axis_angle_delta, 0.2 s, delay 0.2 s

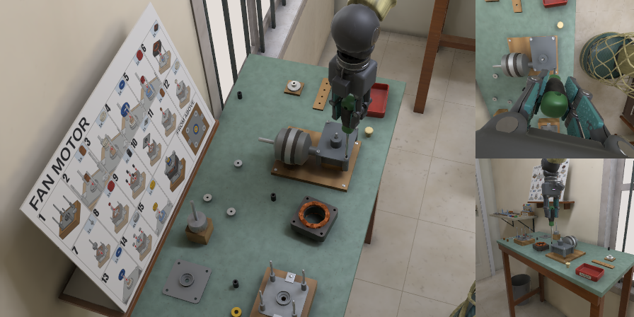R 615 -74 242, 0 0 -100, -95 32 0, 31. Camera 446 786 1278, 27 -53 -80, -93 -34 -9

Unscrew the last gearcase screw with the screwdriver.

position: 0.2 0.0 -0.2; rotation: 0.00 0.00 1.00 47.6; gripper: 2.0
